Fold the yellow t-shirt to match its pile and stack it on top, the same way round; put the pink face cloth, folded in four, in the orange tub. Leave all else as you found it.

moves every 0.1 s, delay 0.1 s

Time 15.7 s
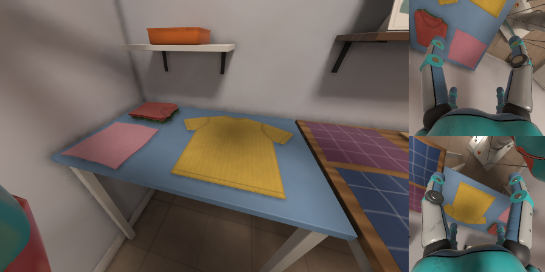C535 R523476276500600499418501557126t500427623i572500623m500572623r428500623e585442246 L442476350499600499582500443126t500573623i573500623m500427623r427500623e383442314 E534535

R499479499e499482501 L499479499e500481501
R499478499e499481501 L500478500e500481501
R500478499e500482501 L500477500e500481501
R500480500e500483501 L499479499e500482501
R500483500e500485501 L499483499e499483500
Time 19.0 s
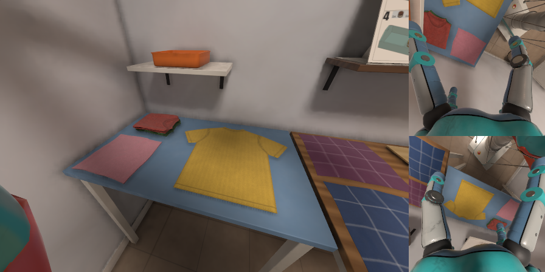C535 R523478276500600499418501557126t500428623i596500609m500572623r404500609e585445247 L442477351499600499582500443126t500572623i597500608m500428623r403500608e383445315 E534535

R513504498501500499500t500511500m500489500e512492490 L513505494t500489500m500511500
R518506497t500508499m500490499e517490485 L518507493t500493500m500511500
R523508496501500499500t500506500m500489500e521492482 L523509491t500494500m500511500
R527510496502500499500t500505500m500489500e523499482 L526509489t500495500m500511500
R528511496t500505500m500488500 L528510489t500495500m500511500
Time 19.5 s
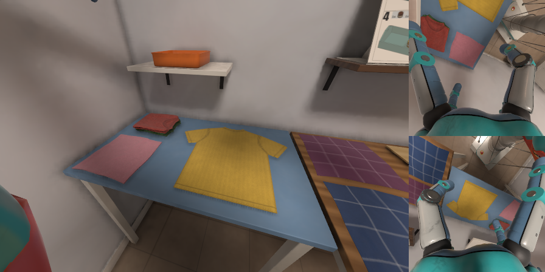C535 R533482274502600501418501557095t500444623i596500608m500553623r404500608e595442239 L452482347499600499582500443095t500556624i597500608m500447624r403500608e388446320 E534535

R528511496501500500500t500506500m500489500 L528511489t500494500m500511500
R528510496502500499500t500507500m500489500 L528511489t500493500m500511500
R528510496t500508500m500488500 L527511489t500492500m500512500
R528510496501500499500t500508500m500495500 L527511488t500492500m500512500
R528510496501500499500t500508500m500494500 L528511488t500492500m500506500
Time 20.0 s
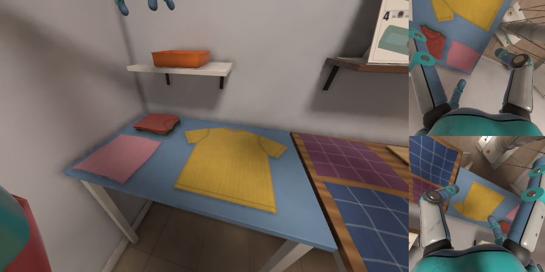C535 R549489272503600504418500557070t500454623i596500608m500537623r404500608e607448230 L467488341499600499582500443070t500546624i597500608m500463624r403500608e399449328 E534535

R528511496502500499500t500511500 L528511489t500489500m500505500
R528511496502500499500t500504499i499500501m500490498r501500501 L528511489t500488500
R528510496501500499500t500501500i500500501m500498500r500500501 L528511489t500495499i499500501m500510498r501500501
R528510496501500499500t500503499m500496499 L527510489501500499500t500497500i499500500m500501500r501500500
R528511496502500498500t500512497i497500503m500488496r503500503 L527510489t500498500
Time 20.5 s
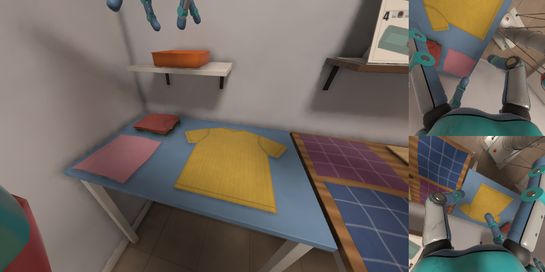C535 R564495271504600506418500557055t500462623i597500608m500530623r403500608e616454219 L483495335499600500582500443048t500533623i596500608m500472623r404500608e413453335 E534535

R528511496t500504500i499500500m500502500r501500500 L528511488t500497500
R528510496502501499500i501500499m500505501r499500499 L528511488i501500499m500498500r499500499e528503507
R528510496 L528511489
R528510495501500499500i503500497r497500497 L527511489
R528511496502500499500i503500497r497500497 L527511489i500500501r500500501
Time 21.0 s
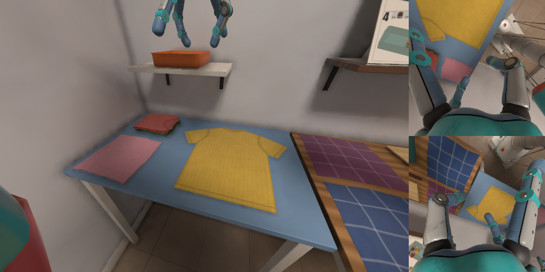C535 R580502269506599509418500557052t500467623i594500611m500532623r406500611e622459207 L498502329500600500582501443048t500531623i596500608m500470623r404500608e428456338 E534535

R525509496502500499500 L525509490
R522508496i503500497r497500497 L521508490
R516506497501500499500 L516506493
R511503498 L511504495
R506501499 L506501497
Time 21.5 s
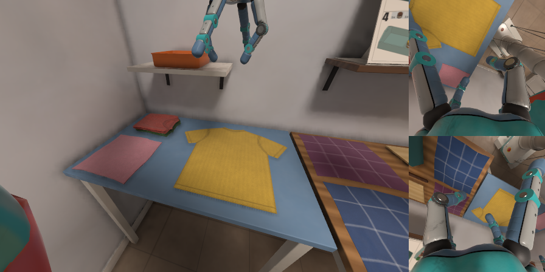C535 R592507267508599511418500557053t500467623i594500611m500533623r406500611e624461199 L510508325500600500582501443048t500531623i596500609m500469623r404500609e440459339 E534535

hold
hold
hold
Lr500500499
hold
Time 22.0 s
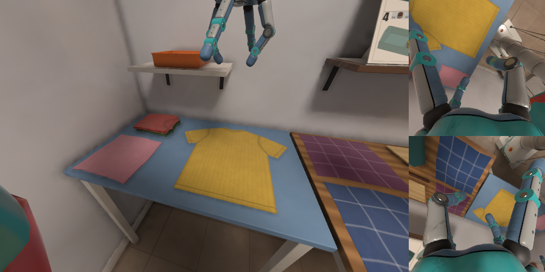C535 R593508267508599511418500557053t500467623i594500611m500533623r406500611e624462198 L511508324500600500582500443048t500531623i596500609m500469623r404500609e440459339 E534535

R498497498 L499498498r499500499
hold
hold
L499498499
hold
hold
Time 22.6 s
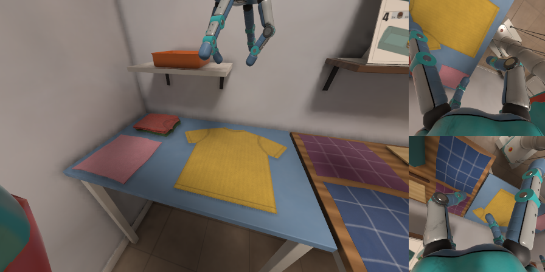C535 R593507267508599511418500557053t500467623i594500611m500533623r406500611e624461198 L511508324500600500582500443048t500531623i596500609m500469623r403500608e440459339 E534535

B500500506
B500500519
R499499500 B500500536
R498498500 L497499500 B500501550
B500503559
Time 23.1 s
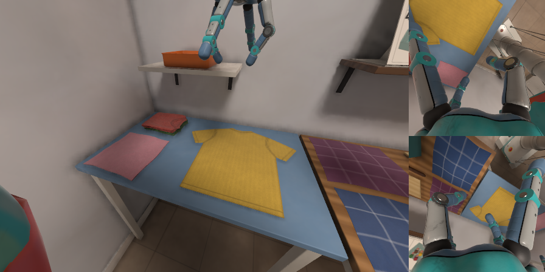C535 R593507267508599511418500557053t500467623i594500611m500533623r406500611e624461199 L511508324500600501582500443048t500531623i596500609m500469623r403500608e440459339 E534535

R500499501 B500505565
R500499501 B500506569
B500509567
L499498499 B500511562
B500514552
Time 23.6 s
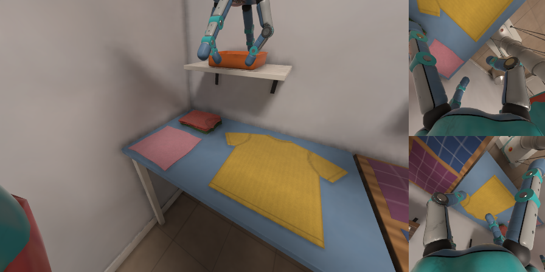C535 R592507267508599511418500557053t500467623i594500611m500533623r406500611e624461199 L510508324500600500582500443048t500531623i596500609m500469623r403500608e440459339 E534535

B500516540
R500499499 B499518525
R500499498 L501499499 B499519511
B507520507
B522520503
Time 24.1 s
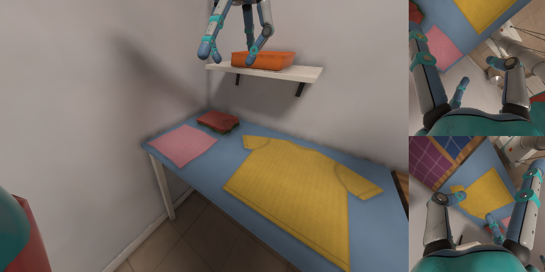C535 R592507267508599512418500557053t500467623i594500611m500533623r406500611e624462200 L511507324500600501582501443048t500531623i596500609m500469623r403500608e440459340 E534535

R500500504 B537519486
B547517478
L506500502 B552516477
R500498497 B551515476
B544515476
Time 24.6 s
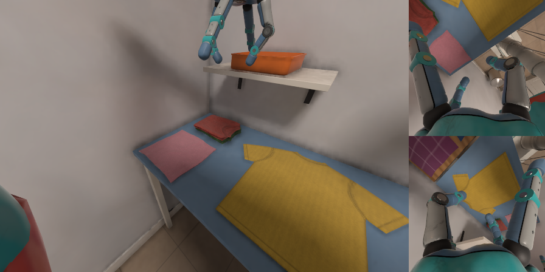C536 R593508267507599511418500557053t500467623i594500611m500533623r406500611e622461196 L511508324500600500582500443048t500531623i596500609m500469623r403500608e438458336 E534535

B533514476
B518514475
B507514466
B502513462
B501511458
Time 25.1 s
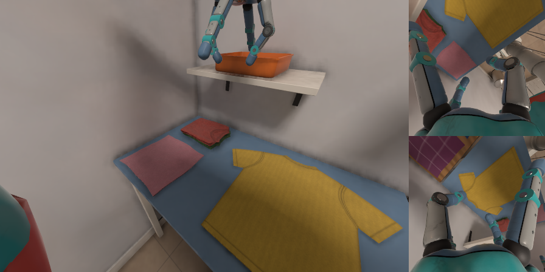C535 R593507266508599511418500557053t500467623i594500611m500533623r406500611e625461199 L511507324500600501582500443048t500531623i596500609m500469623r403500608e440459339 E534535

L501500501 B501510450
B501509448
R501499499 B501508455
B501506474
hold
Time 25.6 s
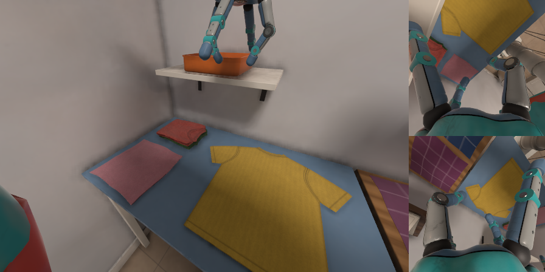C535 R593507267508599511418500557053t500467623i594500611m500533623r406500611e624461198 L511508324500600501582500443048t500531623i596500609m500469623r403500608e440459339 E534535

R498499501 L498499500
hold
hold
hold
hold
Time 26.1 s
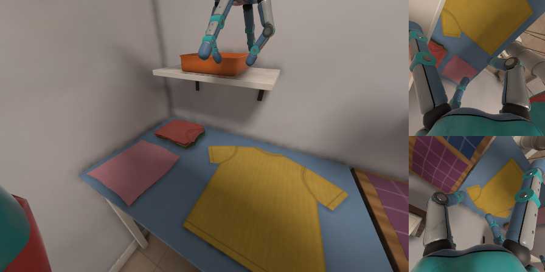C535 R593507267508599511418500557053t500467623i594500611m500533623r406500611e624461199 L511508324500600500582500443048t500531623i596500609m500469623r403500608e440459339 E534535

B500500500 E493503
E471513
E440525
E416535
E411538
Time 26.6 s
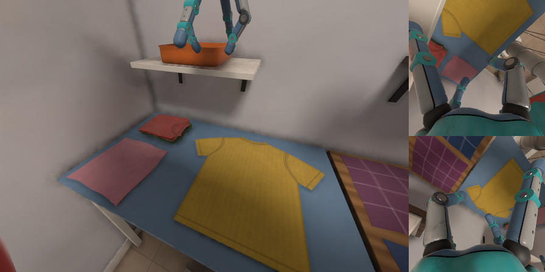C540 R583506286505599513408500540053t500467623i594500611m500533623r406500611e628460225 L491506326500600500592500461048t500531623i596500609m500469623r403500608e419457326 E523540

E429531
hold
hold
hold
hold
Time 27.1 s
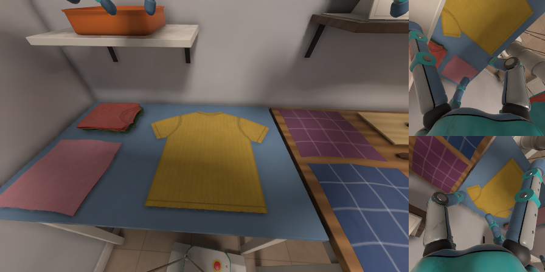C546 R567504306502599513401500516053t500467623i594500611m500533623r406500611e625458258 L468504323500600500599500484048t500531623i596500609m500469623r403500608e398455306 E509546

hold
hold
hold
R499501502 L504501497
R498504505 L509504494
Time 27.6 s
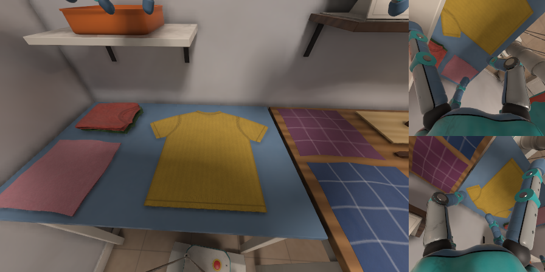C547 R567504307502599513401500516053t500467623i594500611m500533623r406500611e625457259 L468504322500600500599500484048t500531623i596500609m500469623r403500608e398455305 E509546

R497507508501499500500 L514507491500499500500
R496510512 L519510489
R495512514501499500500 L523512486500499500500
R494513516 L525514485500499500500
R494514517501499500500 L526514485500499500500
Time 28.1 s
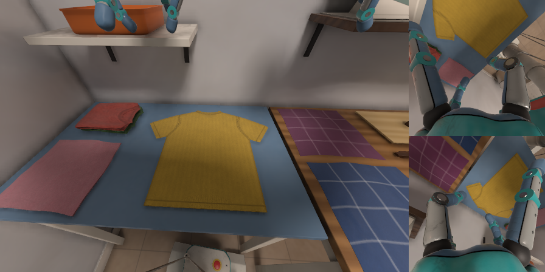C547 R565509313502599515401500514053t500467623i594500611m500533623r406500611e622461262 L478510317500600500599501486048t500531623i596500609m500469623r403500608e405457308 E509546

R494515517501499499500 L526514485500499500500
R494514516502498499500 L527514485500498499500
R494514516 L527514484
R494514516501499500500 L526514484500499500500
R494514517501499500500 L526514484500499500500
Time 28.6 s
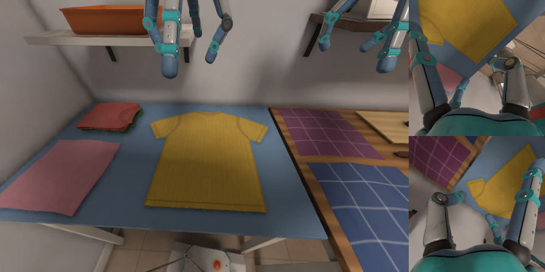C547 R561519324502599516401500512053t500467623i594500611m500533623r406500611e616467269 L494519308500600500599500488048t500531623i596500609m500469623r403500608e422463311 E509546

R494514517502499500500 L526514485
R494514516502499500500 L526515485500499500500
R494513516501498500500 L526514485500498500500
R494513517 L527514484
R494514517501499500500 L526514484500499499500
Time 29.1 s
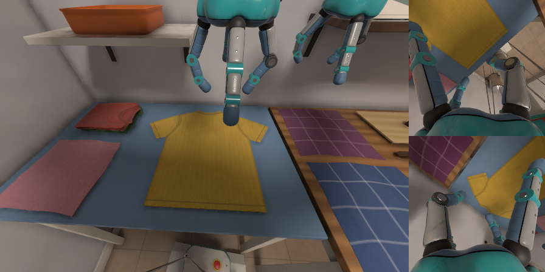C547 R558527333502598518400500509053t500467623i594500611m500533623r406500611e611471273 L507527301499600500600501491048t500531623i596500609m500469623r403500608e434467311 E509546

R494514516502499500500 L526514485
R494514516502499500500 L526514485500499500500
R494513516502499500500 L526514484500498500500
R495512515501499499500 L524513485
R495511513501499500500 L520511488
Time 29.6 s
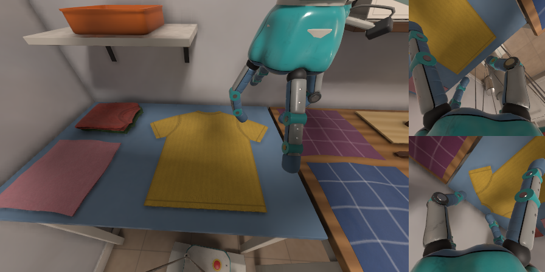C547 R555536343502598520400500507053t500467623i594500611m500533623r406500611e602477278 L523536292500600500600500493048t500531623i596500609m500469623r403500608e452474307 E509546

R496508510501499500500 L515508491
R498505506 L511505493501499500500
hold
R499499500 L502499498
hold
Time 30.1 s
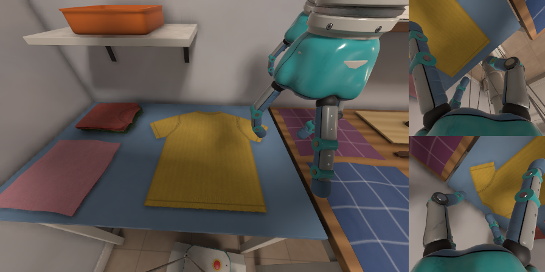C547 R554539347501598521400500506053t500467623i594500611m500533623r406500611e599478280 L528539289500600500600500494048t500531623i596500609m500469623r403500608e458475304 E509546

hold
hold
R500501499e501504499 L499502499e499502501
R500507499e500514499 L499507499e499506501
R500513499e500523498 L500513499e500512501
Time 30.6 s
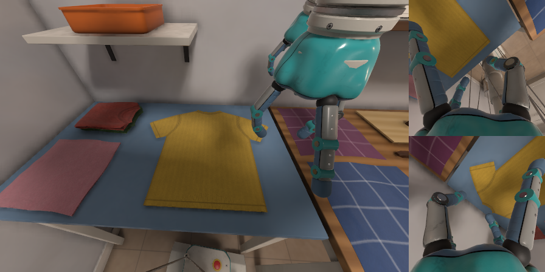C547 R554539347501598521400500506053t500467623i594500611m500533623r406500611e599478280 L528539289500600500600500494048t500531623i596500609m500469623r403500608e458474304 E509546

R500519499e500528498 L500518499e500517500
R500523499e499531498 L500524499e500520500
R499524499e499530498 L500525499e500520500
R500521499e500527499 L500521499e500520500
R500521499e500526499 L500520499e500520501
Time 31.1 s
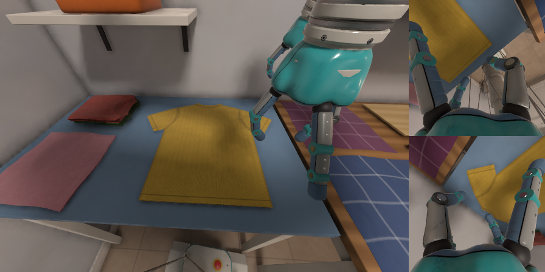C547 R554540347501598521400500506053t500467623i594500611m500533623r406500611e598484279 L528541289500600500600500494048t500531623i596500609m500469623r403500608e458474304 E509546

R500520499e500526499 L500520499e499520501
R500519499e500526499 L499520499e499520501
R499519499e500525499 L499519499e499520501
R499520499e500525500 L500519499e500520501
R500520499e500526500 L500520499e500520501
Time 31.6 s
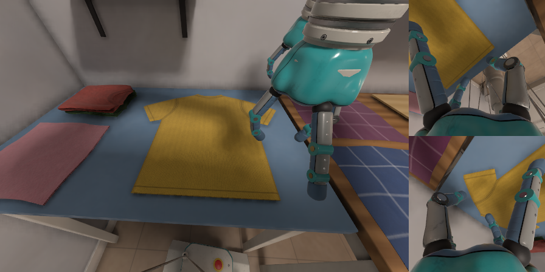C547 R554540347501598521400500506053t500467623i594500611m500533623r406500611e598486279 L528540289500600500600500494048t500531623i596500609m500469623r403500608e458473305 E509546

R500521499e500527499 L500521499e500521501
R500520499e500526500 L500520499e500521501
R500519499e500525500 L500520499e500520501
R500519499e500525500 L500520499e500520501
R500518499e500525500 L500518499e500519502
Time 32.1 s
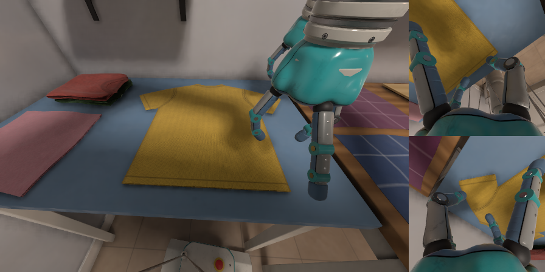C547 R554540346501598521400500506053t500467623i594500611m500533623r406500611e598488279 L528541289500600500600500494048t500531623i596500609m500469623r403500608e459473305 E509546

R500513499e500524500 L500513499e500517502
R500507499e500518500 L500507499e500510502
Re500509500 L500502499
hold
hold
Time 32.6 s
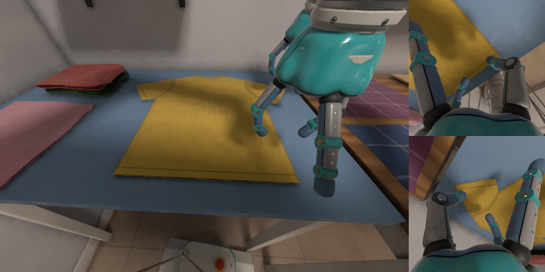C547 R554538346501598521400500506053t500467623i594500611m500533623r406500611e598489279 L528538289500600500600500494048t500531623i596500609m500469623r403500608e459471306 E509546

hold
R500501500i502500498m500499500r498500498 L500500499
R502502503499500500500t500502500m500496500 L503502498
R505504506498500500500t500509498i501500499m500486496r499500499 L506505497
R507506510498500500500t500502499i503500498m500496499r497500498 L508508496
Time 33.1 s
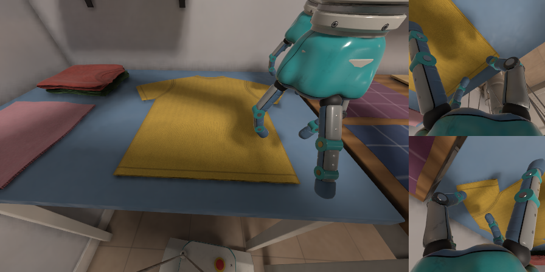C547 R555539348501598519400500507047t500469623i593500611m500529623r407500611e597489279 L529539289500600500600500494048t500531623i596500609m500469623r403500608e460471305 E509546

R509509512497500500500t500510497i501500499m500486495r499500499 L509511496
R509510512497500500500t500498501i503500497m500505502r497500497 L509512495
R508511511497500500500 L508512495
R507512509497500500500 L507512496499500499500
R506513508496500500500 L506513496
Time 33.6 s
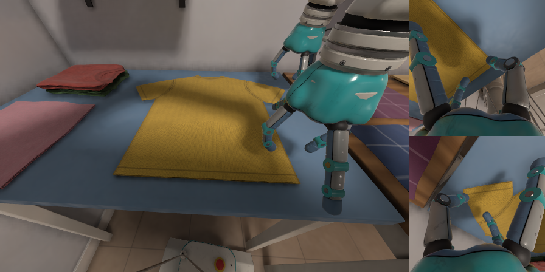C547 R560546354501599513400500506044t500471623i596500609m500528623r404500609e590489282 L534546287500600500600500494048t500531623i596500609m500469623r403500608e465476302 E509546

R505514508496500500500 L505514496
R504514507497500500500 L504513497
R503512504498500500500 L503511497
R502510502 L502508498
R501505501499500500500 L501504499
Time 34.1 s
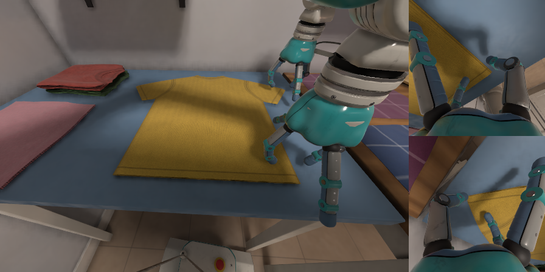C547 R562553357501600507400500506046t500470623i596500608m500529623r404500608e581490285 L536553285500600499600500494048t500531623i596500609m500469623r403500608e467480300 E509546

L500501499
hold
hold
hold
R500500500 L500499499
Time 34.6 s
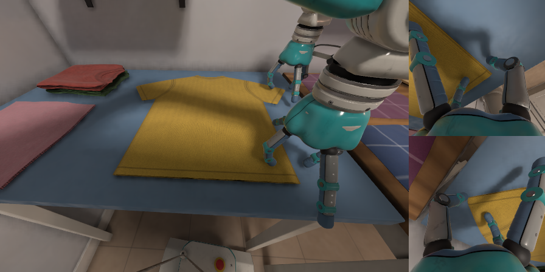C547 R562554358501600506400500506046t500470623i596500608m500529623r404500608e580490285 L536554285501600499600499494048t500531623i596500609m500469623r403500608e467481300 E509546

R500501500 L500501499
R500501499
R500501499 L499501499
R500502499 L500501499
R499502499 L500502499
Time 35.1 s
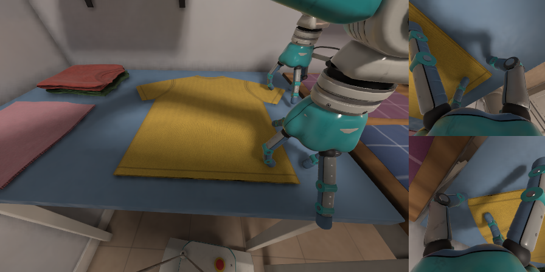C547 R562555358501600506400500506046t500470623i596500608m500529623r404500608e579490285 L536555285501600499600499494048t500531623i596500609m500469623r403500608e467481300 E509546

R500502499 L500502499
R500502500
R500502500 L500501499
hold
Rm500502501 L500501500
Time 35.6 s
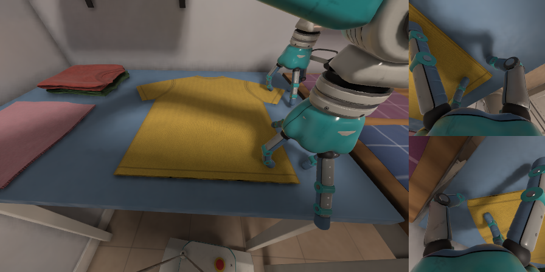C547 R562556358500600507400500506045t500470623i596500608m500528622r404500608e578490285 L536556285500600500600500494048t500531623i596500609m500470623r403500608e467482300 E509546

L500501500500500500500
Rm500503501
hold
Rt500503500m500498501 Lt500496500m500503501
R500501499t500504500m500497501 L499501500t500495500m500504501
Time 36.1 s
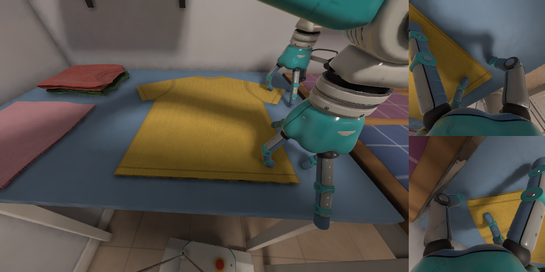C547 R562556358500600507400500506044t500471623i596500608m500528622r404500608e578490285 L536556285500600500600500494047t500530623i596500609m500470622r403500608e468482299 E509546

R499501499 L498501500t500495500
R499502499t500504501m500496501 L498501500t500495500m500504501
R499502499t500504501m500496501 L498501500t500495500m500504500
R499502499t500504500 L498501500t500495500m500504500
R498502499t500506500m500496501 L498501500t500495500m500504500
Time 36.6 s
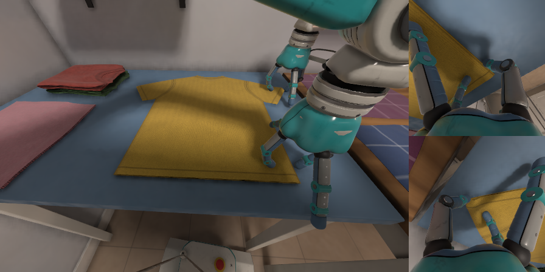C547 R561556358500600507400500506034t500476624i596500608m500523623r404500608e578490285 L535556285500600500600500494034t500523623i596500609m500475623r403500608e467481300 E509546

R498503499t500506499m500496500 L498501500t500495500m500504501
R498502499t500505500m500496501 L497501499t500495500
R499502499t500505500m500496501 L497501500t500495500m500503501
R499502499t500504500m500497501 L498501500t500495500m500503501
R498502499t500505500m500496501 L498501500t500495500m500503501
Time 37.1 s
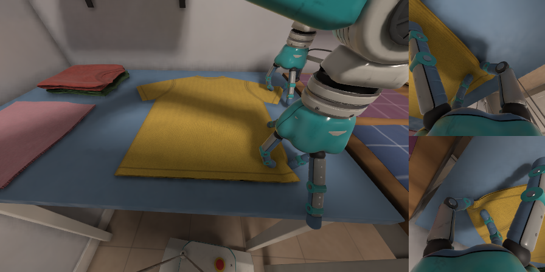C547 R559556358500600507400500506018t500485623i596500608m500516623r404500608e577490286 L533556285500600500600500494019t500515623i596500609m500482622r403500608e465481301 E509546

R498503499t500505500m500496501 L497502500t500495500m500503501
R498503499t500505500m500497501 Lt500495500m500503501
R499502499t500505500m500497501 L498501499t500495500m500503501
R499502499t500505500m500497501 L497501500t500495500m500503501
R499503499t500505500m500497501 L497502500t500494500m500503501
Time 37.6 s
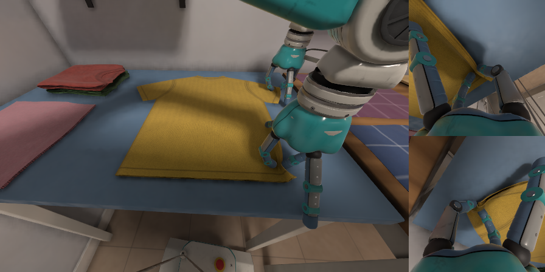C547 R558556358500600507400500506005t500492623i596500608m500510622r404500608e576490286 L532556286500600500600500494007t500508624i596500609m500488622r403500608e464481302 E509546

Rt500505500m500497501 Lt500494500m500503501
R500503499500500500500t500506500m500496501 Lt500494499m500504501
R500503499t500507499m500501500 Lt500493499
Rt500508495i499500501m500491495r501500501 L498502500t500492495m500508496r501500501
Rt500518488i496500503m500477485r504500503 Lt500482489i498500502m500521487r504500504
